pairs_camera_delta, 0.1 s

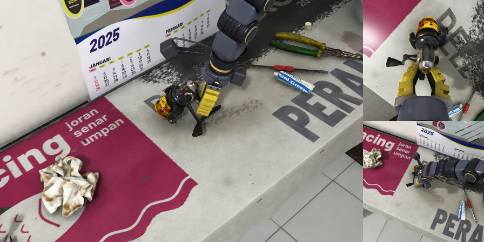R 44 -34 744, -25 65 72, 14 -71 69, 3. Camera 564, -6 -69 -72

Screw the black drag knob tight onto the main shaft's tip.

position x=+7 y=+2 z=+2 rotation rx=+1.6 ry=-7.3 rz=+2.7 grip=-3
